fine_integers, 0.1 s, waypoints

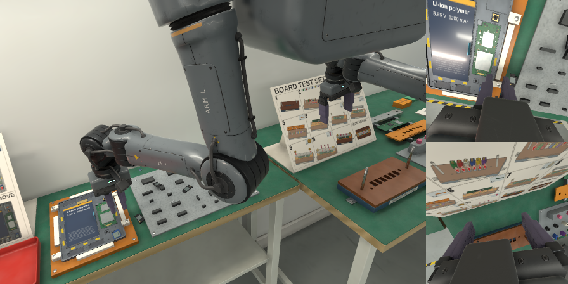R 238 -350 175, 1 -20 -98, -4 -98 20, 94. L 307 389 59, 7 0 -100, 4 -100 0, 20. Base. Camera -362 405 587, 78 -38 -49, -46 -89 -6
23835,-35037,17458,29351,-587,166,9400,30682,38899,5852,-31355,-623,-1134,2000,0,0,0

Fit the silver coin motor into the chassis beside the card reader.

23838,-35078,17523,29382,-682,166,9400,35556,36591,6045,-31338,-712,-1253,2000,66,-6,4
